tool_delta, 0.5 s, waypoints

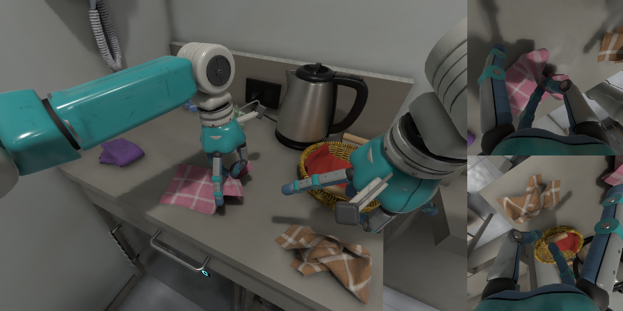R 171 259 193, 0 96 27, 15 -26 95, 19, tips 0 -16 123, 96 0 108, 0 16 123, -95 0 110. L -6 331 324, 17 98 -5, 95 -18 -26, 0, tips 0 6 124, 76 0 122, 0 -8 124, -76 0 122. Base. Head 13 41. Camera 532, 0 66 75, 100 0 0

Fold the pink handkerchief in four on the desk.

R500500500500500500499t500500500i500500500m500500500r498500499 L500474487489501497499t500491494i500500500m500514492r500500500 B500500500 E501500
